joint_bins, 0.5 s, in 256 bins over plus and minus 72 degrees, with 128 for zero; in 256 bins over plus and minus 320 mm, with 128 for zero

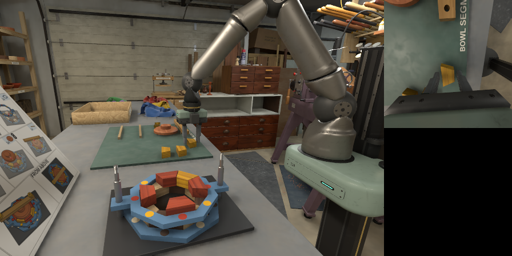R joints 23 28 -5 112 4 41 57, 460 -216 34, 0 0 -100, -100 -5 0, 42. Torso joints 520. Base. Camera 646 517 293, -24 -93 -27, -97 24 1

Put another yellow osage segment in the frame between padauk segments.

128 128 128 128 128 128 128 42 128 128 128 128
